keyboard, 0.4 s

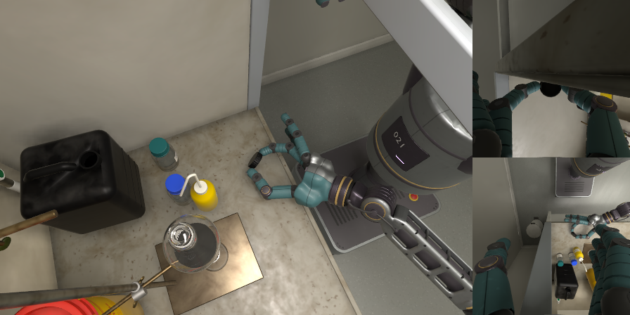R 143 364 590, 0 100 0, 37 0 -93, 202, tips 0 -119 232, 37 116 235, 0 116 235, -37 116 235. L 63 847 326, -83 34 45, -48 0 -88, 51, tips 0 40 232, 37 -164 206, 0 -40 232, -37 -164 206. Camera 1786, -1 93 38, 100 2 0

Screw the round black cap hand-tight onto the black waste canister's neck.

L> d1 f2 s1 x15
